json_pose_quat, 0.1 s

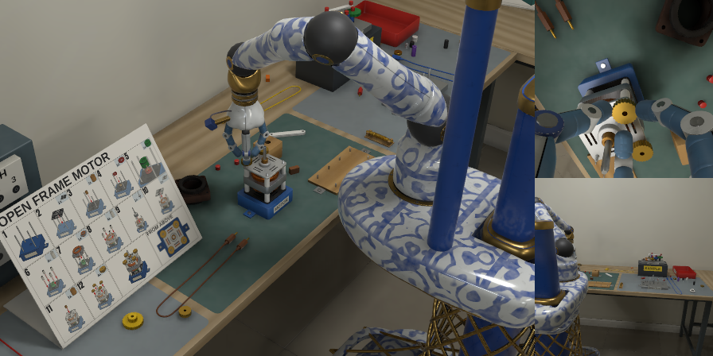R 455 138 153, -1 0 -100, 65 -76 -1, 26, tips 0 -21 147, 18 10 147, -18 10 147. Base. Camera -522 1297 1257, 49 -62 -61, -79 -62 0
{"arm": {"position": [0.455, 0.138, 0.153], "rotation": [0.003, -0.939, -0.344, 0.005], "gripper": 0.026, "thumb": [0.000, -0.021, 0.147], "index": [0.018, 0.010, 0.147], "middle": [-0.018, 0.010, 0.147]}, "base": [0.000, 0.000, 0.000]}

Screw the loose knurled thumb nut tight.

{"arm": {"position": [0.456, 0.139, 0.155], "rotation": [-0.002, -0.838, -0.543, 0.046], "gripper": 0.017, "thumb": [0.000, -0.016, 0.147], "index": [0.014, 0.007, 0.147], "middle": [-0.014, 0.008, 0.147]}}
